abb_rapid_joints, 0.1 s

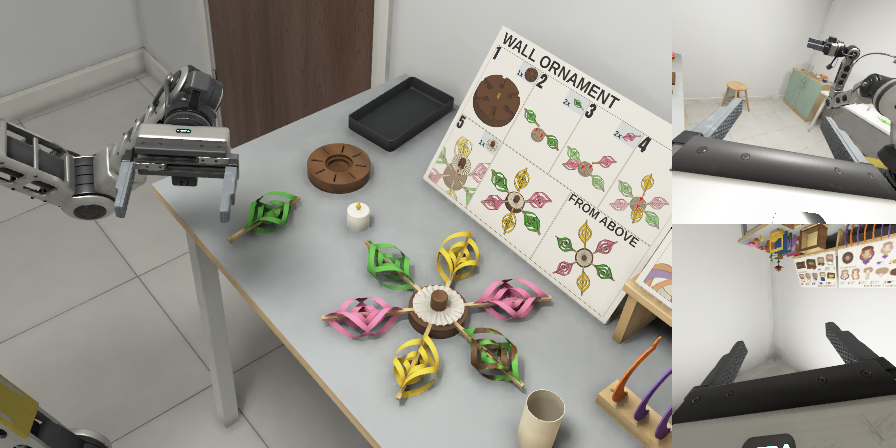R joints -3 47 72 143 -111 82 0, 324 -442 433, 99 -12 -7, 10 97 -22, 110. L joints 28 24 1 114 -72 83 -35, 398 98 321, 3 -100 -7, -100 -4 6, 110. Torso joints 384. Base. Camera 611 -594 974, -2 72 -70, 100 4 0
T_ROB_R: MoveAbsJ [-2.7,47.4,72.0,142.6,-110.9,81.9,0.0], vmax, fine, tool0;
T_ROB_R: g_MoveTo 110.0;
T_ROB_L: MoveAbsJ [28.2,23.5,0.7,113.9,-72.0,83.3,-35.3], vmax, fine, tool0;
T_ROB_L: g_MoveTo 110.0;
Set_torso [384.1];
Set_base [0.0,0.0,0.0];

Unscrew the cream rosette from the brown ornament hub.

T_ROB_R: MoveAbsJ [-2.7,47.6,71.6,142.6,-111.2,81.8,0.4], vmax, fine, tool0;
T_ROB_L: MoveAbsJ [28.3,23.5,0.7,113.6,-72.0,83.4,-35.5], vmax, fine, tool0;
Set_base [47.1,1.7,5.0];
